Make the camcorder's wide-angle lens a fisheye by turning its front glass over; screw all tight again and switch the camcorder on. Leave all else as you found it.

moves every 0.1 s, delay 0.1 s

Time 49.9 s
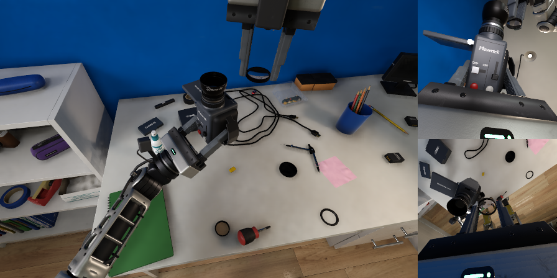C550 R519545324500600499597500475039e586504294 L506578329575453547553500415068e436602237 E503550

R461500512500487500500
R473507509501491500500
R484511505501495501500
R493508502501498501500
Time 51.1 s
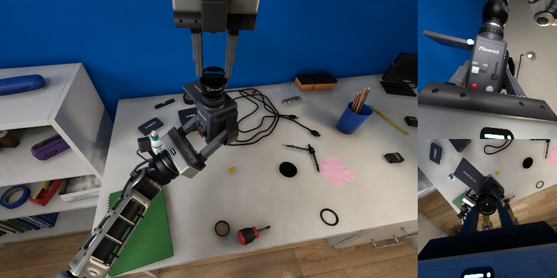C550 R503549329500600499600500494039e568505300 L506578329575453547553500415068e436602237 E503550

hold
R500501499
hold
hold
R500500500500500500514
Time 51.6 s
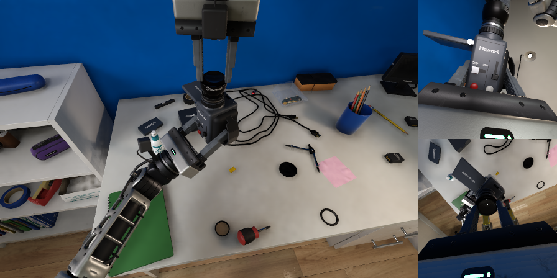C550 R503551329500600500600500494039e569506300 L506578329575453547553500415068e436602237 E503550

R500500500500500500511
hold
hold
hold
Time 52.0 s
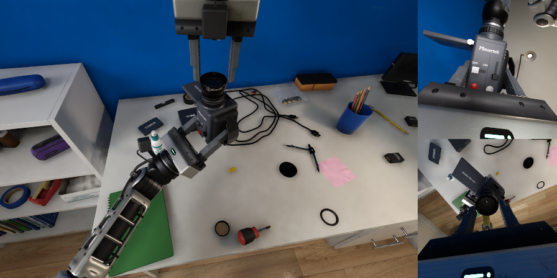C550 R503551329500600500600500494050e569506300 L506578329575453547553500415068e436602237 E503550

R500498500
R500495500
R500493500
R500492500
hold
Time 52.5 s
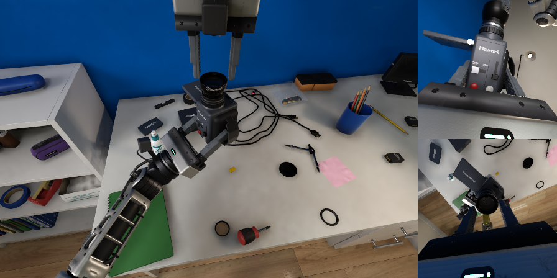C550 R503549329500600499600500494050e569505300 L506578329575453547553500415068e436602237 E503550

hold
hold
R517500493500505500460
R534501486500511500460
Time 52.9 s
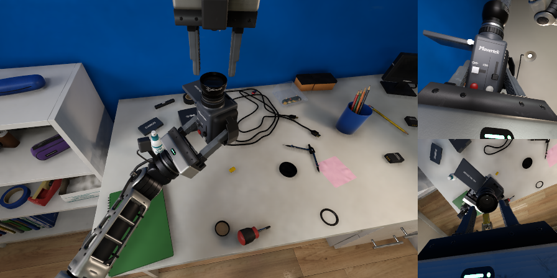C550 R503548329500600500600500494050e568504300 L506578329575453547553500415068e436602237 E503550

R543505482500514500470
R544510481500514500500e545502483
R545512481500514499500
R546511481499515499500
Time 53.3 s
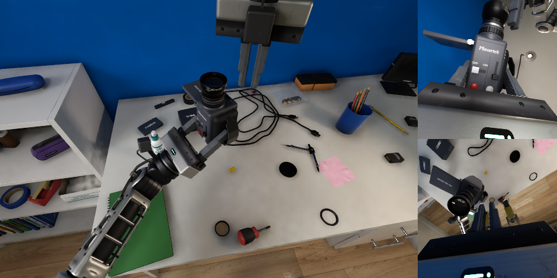C550 R520550322499600500597501475010e587505294 L506578329575453547553500415068e436601237 E503550

R546512481499515500500
R545514481500515500500
R544517482500515500500
R541522483499516499500
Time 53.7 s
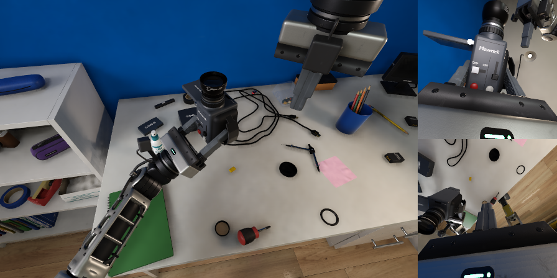C550 R540556314499600500588501453000e606509283 L506578329575453547553500415068e436601237 E503550

R536530484499517499500e527514471
R531536487500517500500e523516472
R528540488500516500500e519517474
R526542489499516500500e516518476
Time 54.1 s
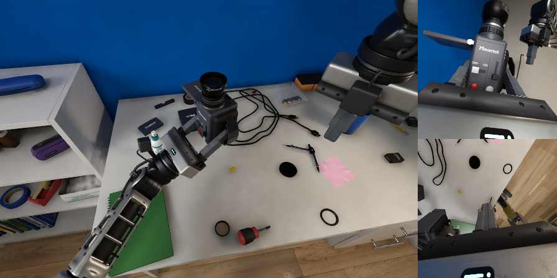C550 R557569307500600500574500432000e619517269 L506578329575453547553500415068e436602237 E503550

R525542490499517500500
R525542489500517499500
R525542489500516499500
R525542490500516500500
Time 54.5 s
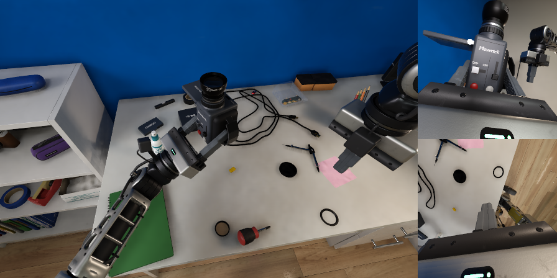C550 R568588302500600499554499416000e625525259 L506578329575453547553500415068e436601237 E503550

R525542490500516500500
R524543490501516500500
R519545491501513500500
R514547494500509500500
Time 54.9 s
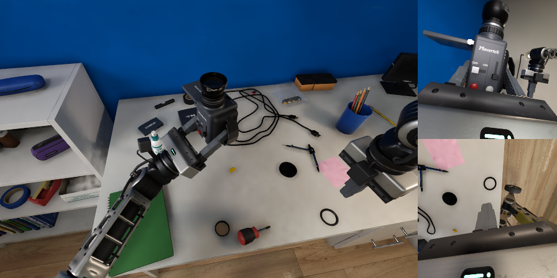C550 R579607298499600499532500405000e629530249 L506578329575453547553500415068e436602237 E503550

R507548497500505499500
R502546499e494510518
R500528499e496507511
Re499503502
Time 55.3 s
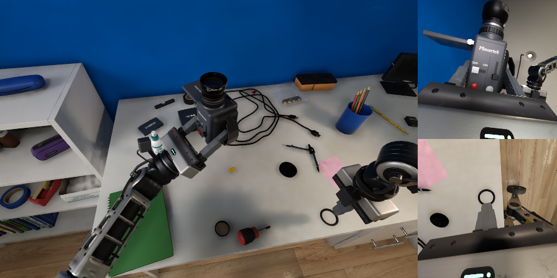C550 R583628296500600499523499403000e627536253 L506578329575453547553500415068e436602237 E503550

hold
hold
R500510500
R500519500
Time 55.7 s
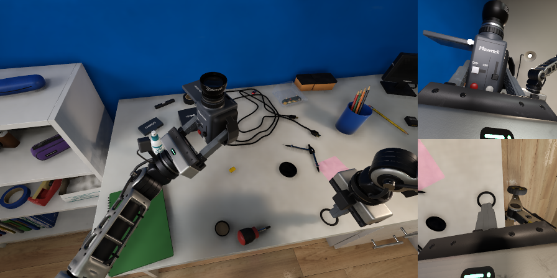C550 R583630296500600500523500403000e627536254 L506578329575453547553500415068e436602237 E503550

R500519500
R500513500
R500506499
hold
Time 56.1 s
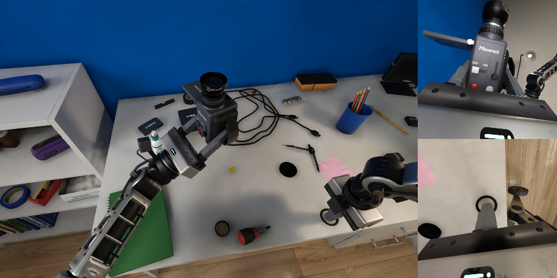C550 R583638296500600499523499403000e625539257 L506578329575453547553500415068e436601237 E503550

hold
hold
R500500500500501500517
R500500500500503500500
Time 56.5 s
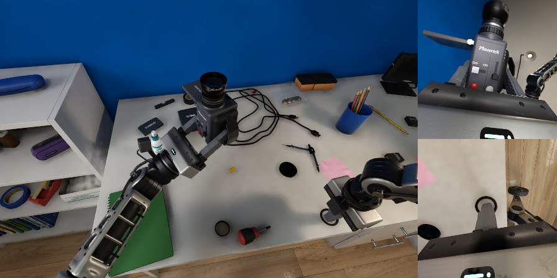C550 R583638296500600500523500403000e625539257 L506578329575453547553500415068e436601237 E503550

R500500500500504500500
R500499500
R500495498499499500500
R500487500500496500500
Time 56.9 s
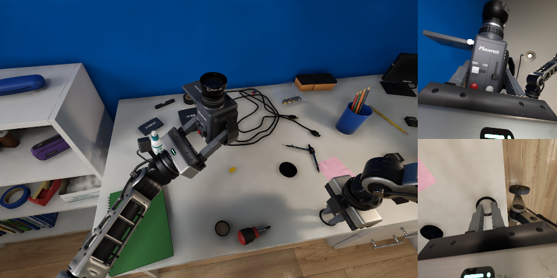C550 R583637296500600499519499402017e625539256 L506578329575453547553500415068e436601237 E503550

R499473501500496500500
R498461501500497500500
R494454503500494500500
R489452505500489500500
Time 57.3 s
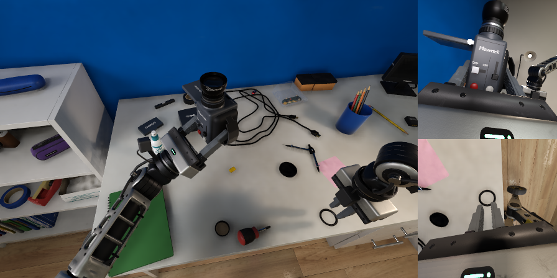C550 R583626296500600500524500403017e627535252 L506578329575453547553500415068e436602237 E503550

R484454507500485500500e500486504
R481458507499483500500
R480459508499482500500
R481459508500482501500
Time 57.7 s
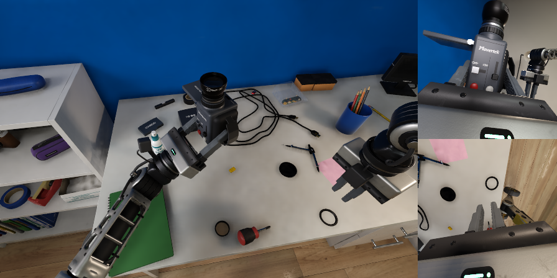C550 R575604299500600500547500412017e628530253 L506578329575453547553500415068e436602237 E503550

R480459508500482501500
R481460508500482500500
R481460508500481500500e490482519
R480460508500482500500e489482520
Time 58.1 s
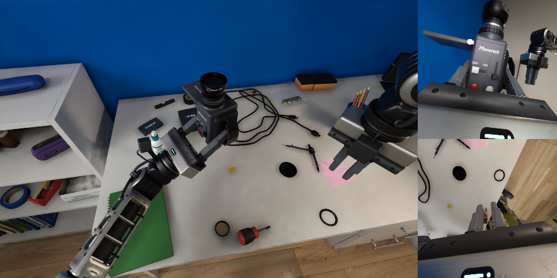C550 R567585303500600500570500428017e625525259 L506578329575453547553500415068e436601237 E503550

R480459508500482500500e487482520
R481460508499482500500
R481460509500482500500
R479462509500482501500
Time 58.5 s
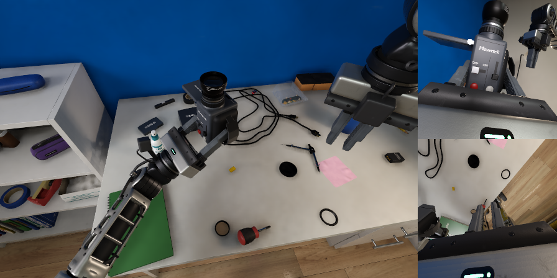C550 R558567306500600499587500451017e620516267 L506578329575453547553500415068e436601237 E503550

R476467509500482500500
R473472511500482500500
R469478513500482500500
R466484514500482500500
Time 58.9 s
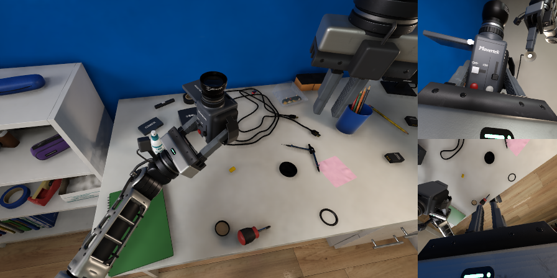C550 R547553311500600500597500477017e612509277 L506578329575453547553500415068e436601237 E503550

R463488515500482500500e468489525
R461491516500482501500e465490524
R460492516500482501500
R460493516501483500500
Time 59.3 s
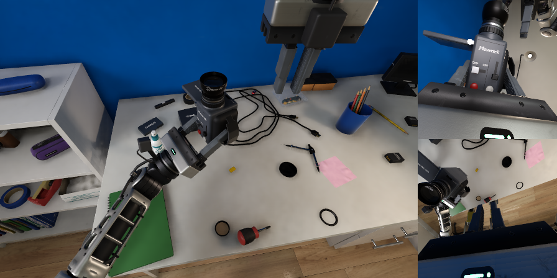C550 R530548318500600499600500505017e597505288 L506578329575453547553500415068e436602237 E503550

R460493516501483500500
R461493516500482501500
R463497515500483501500
R467503514501485500500
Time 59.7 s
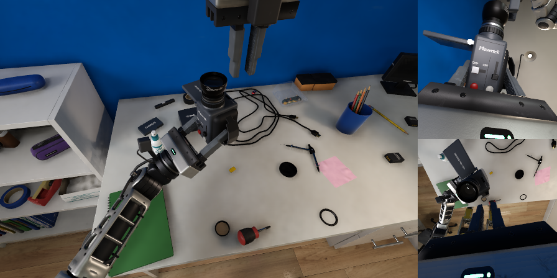C550 R515545324500600499596500528017e580503297 L506578329575453547553500415068e436601237 E503550

R475508510501489500500
R485511506501493501500
R494507503
R498502501500499500500
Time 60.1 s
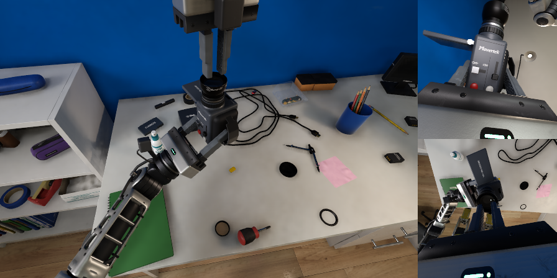C550 R503548329500600499589501545017e568505300 L506578329575453547553500415068e436601237 E503550

hold
hold
R515498493500507500483
R530497487500514500500e533494491
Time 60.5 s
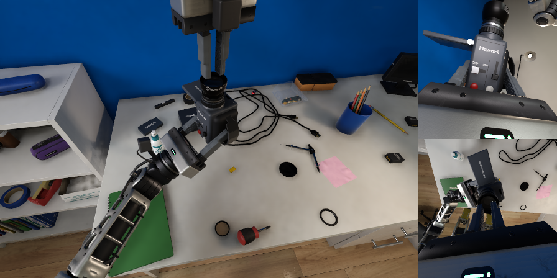C550 R503548329500600499589500545017e568506300 L506578329575453547553500415068e436601237 E503550

R538501485500517500500
R540508484500518500500
R541511483500518500500
R541510483500518500500
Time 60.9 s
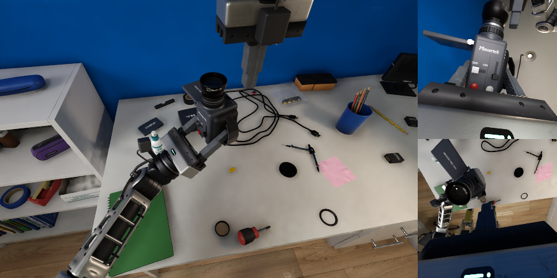C550 R520550322500600500598500520000e584505295 L506578329575453547553500415068e436601237 E503550

R541510483499519500500
R541511483499519499500
R539512483499518499500e534506474
R537514484500518500500e532507472
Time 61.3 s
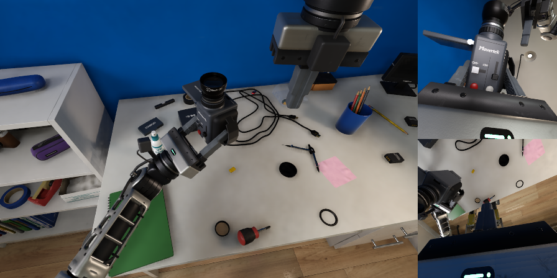C550 R538555314500600500600500491000e602509286 L506578329575453547553500415068e436601237 E503550

R534517486500518500500e529510473
R531521488499518499500
R527526489499519499500
R524529490500519500500
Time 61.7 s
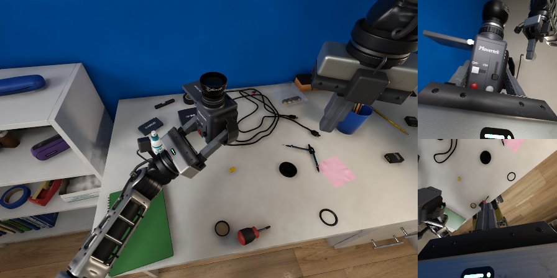C550 R553564308500600499593500463000e615513274 L506578329575453547553500415068e436601237 E503550

R521531491500518500500
R520533491500518499500
R519533492500518500500
R520533492500518500500
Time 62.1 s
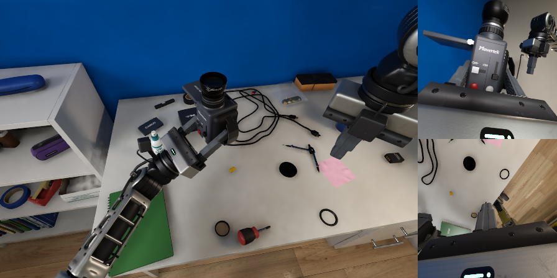C550 R562578304500600499579500439000e622520265 L506578329575453547553500415068e436601237 E503550

R520533491500519500500
R519533491500519500500
R520533492500518499500
R520533492500518499500
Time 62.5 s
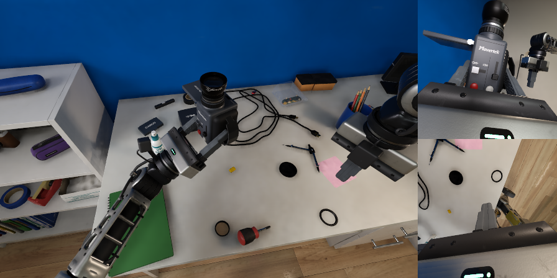C550 R571593301500600499558500419000e626526257 L506578329575453547553500415068e436601237 E503550

R520533491500518500500
R520534492500518500500
R518540493500517500500e502505493
R514547494500514500500
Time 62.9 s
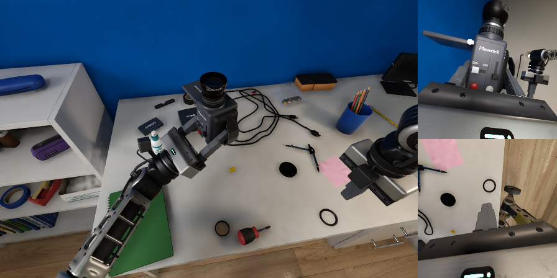C550 R580608297500600499533499406000e628530250 L506578329575453547553500415068e436601237 E503550

R508550497501508500500
R503549498
R500530499
R500509499
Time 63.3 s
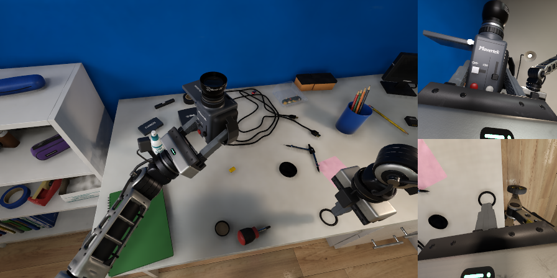C550 R583629296499600499523499403000e627535253 L506578329575453547553500415068e436601237 E503550

hold
R500499500
hold
hold
R499510500
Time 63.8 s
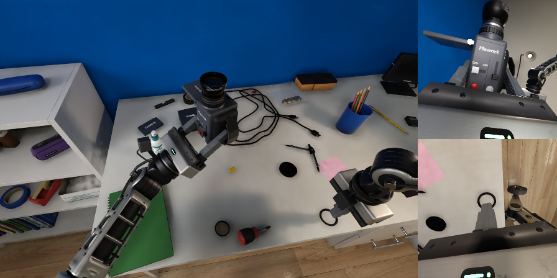C550 R583630296499600500523500403000e627536253 L506578329575453547553500415068e436601237 E503550

R498519499
R498518499
R500512500
R500507500
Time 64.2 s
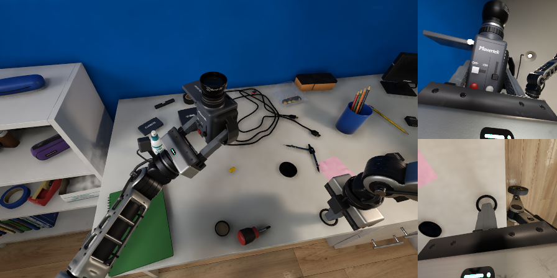C550 R582637296499600500524500403000e626539256 L506578329575453547553500415068e436602237 E503550

R500502500
hold
hold
R500500500500502500517
R500500500500503500500
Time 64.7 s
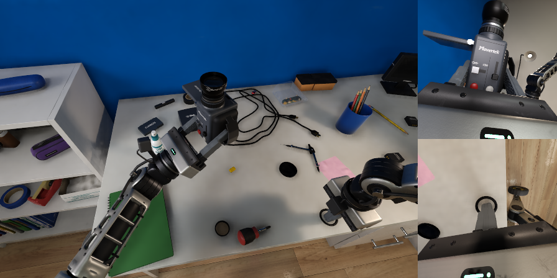C550 R582638296499600500524500403000e625539257 L506578329575453547553500415068e436601237 E503550

R500501499500500500500
R500503500
hold
hold
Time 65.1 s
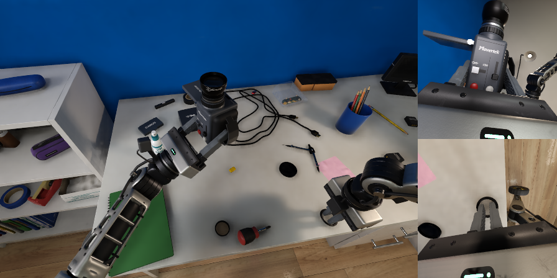C550 R582637296500600500522500403011e625539257 L506578329575453547553500415068e436602238 E503550

R500503500500500501503
R500503500500500501494
R500504500500500500494
R499502500500500500500
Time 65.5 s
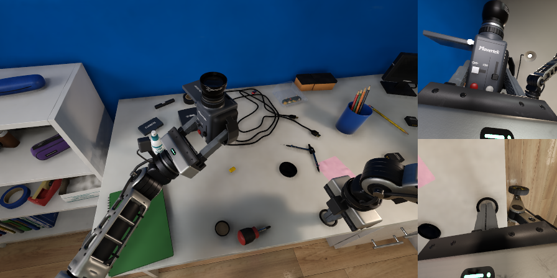C550 R582638296500600500522500403000e625539256 L506578329575453547553500415068e436601237 E503550

hold
R499502499
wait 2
R498501499
R497500499
R498501499
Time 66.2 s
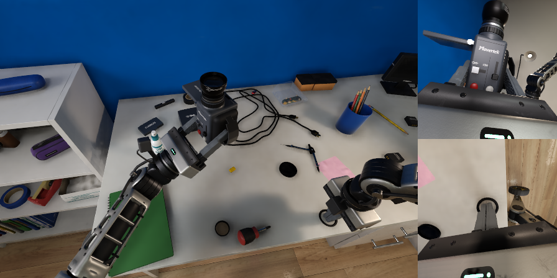C550 R582638296500600500522500403000e625539257 L506578329575453547553500415068e436601237 E503550

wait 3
R501501500
hold
hold
R501501500500501500517
R501501500500503500500
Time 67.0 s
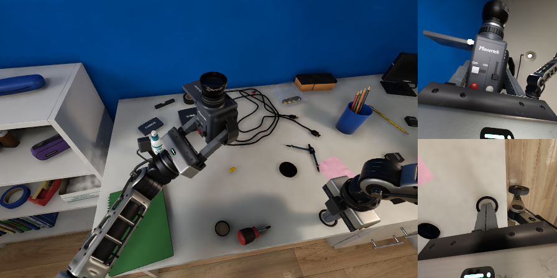C550 R582638296500600500522500403000e625540257 L506578329575453547553500415068e436601237 E503550

R501501501500504500500
R500502501500503500500
hold
hold
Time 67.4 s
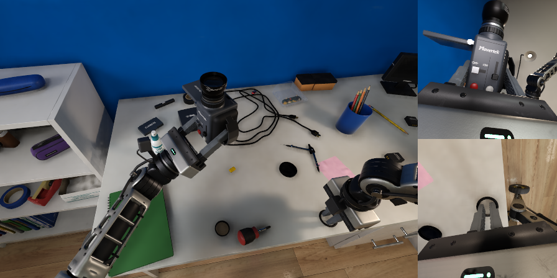C550 R582638295500600500518500402012e625540257 L506578329575453547553500415068e436601237 E503550

hold
R500496500
R500488500
R500476500
R499465500500499500500
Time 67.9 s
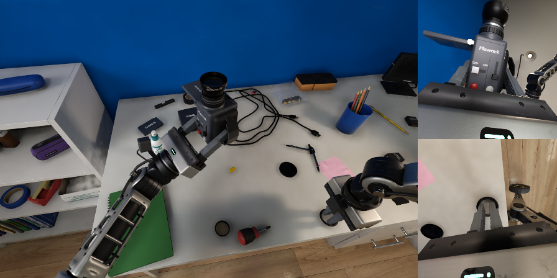C550 R582636296500600500518500402012e626539256 L506578329575453547553500415068e436601237 E503550

R495456502500495500500
R490451505500490500500
R485452506499486500500
R482456507499483500500
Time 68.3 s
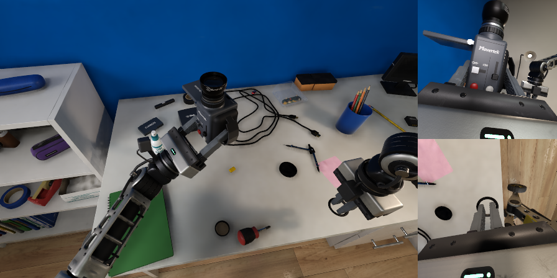C550 R580617297500600501525501403012e628533251 L506578329575453547553500415068e436601237 E503550

R481459508500481500500e497487513
R481459508500481500500
R481459508499481500500
R481460508499481500500
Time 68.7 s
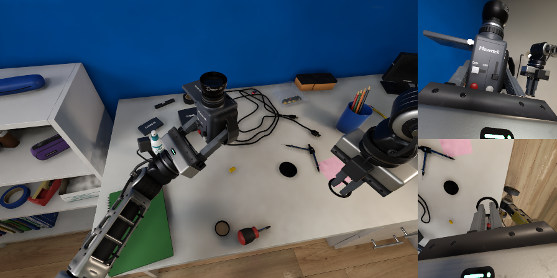C550 R572598300500600500551500414012e627528255 L506578329575453547553500415068e436602237 E503550

R481460509500481500500
R481459508500481500500
R481459508500481501500
R481460508500482501500e487480518
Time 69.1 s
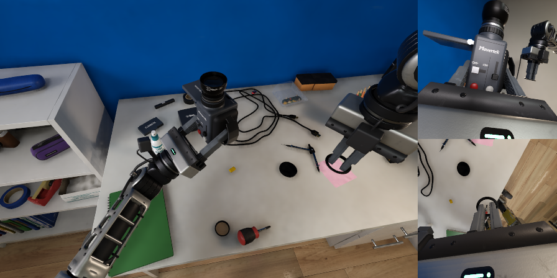C550 R563580304500600500574500432012e623522263 L506578329575453547553500415068e436601237 E503550

R480460508500482500500
R479461509500481500500
R477466510500481500500
R474471511500482500500
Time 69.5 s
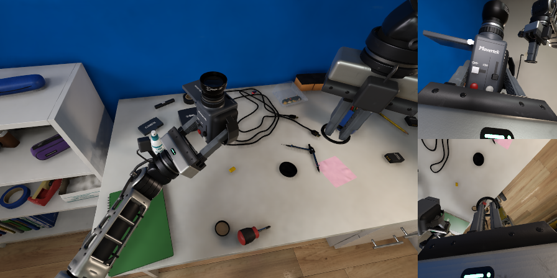C550 R556564307499600500588500453012e617514271 L506578329575453547553500415068e436601237 E503550

R470477513500482500500
R467482514500481500500
R464488515500481500500
R462491516500482501500e466491524
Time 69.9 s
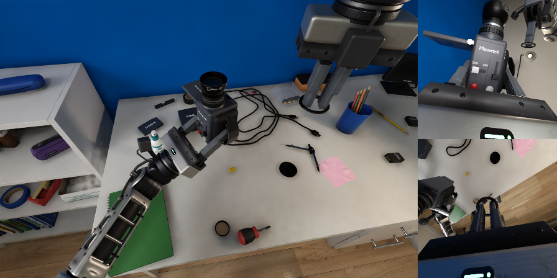C550 R542551313500600499599500484012e606508282 L506578329575453547553500415068e436601237 E503550

R460492517501482501500e465491522
R460492517501481500500
R461492516501481500500
R461493516500482500500
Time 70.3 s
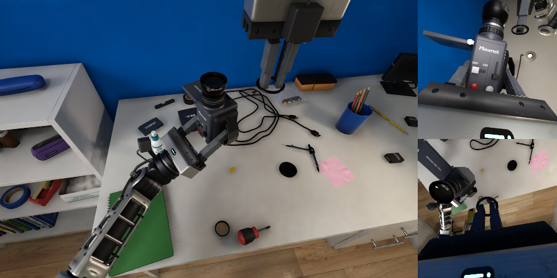C550 R524547320500600499599500513012e590505293 L506578329575453547553500415068e436602237 E503550

R463497516500483501500
R466502514501484501500
R475507510501488500500
R484511507501492500500
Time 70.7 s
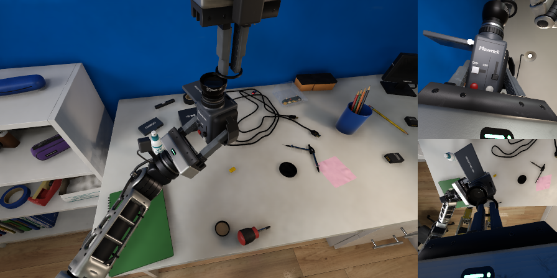C550 R508546327500600499592501539012e573505299 L506578329575453547553500415068e436602237 E503550

R492508504
hold
hold
hold
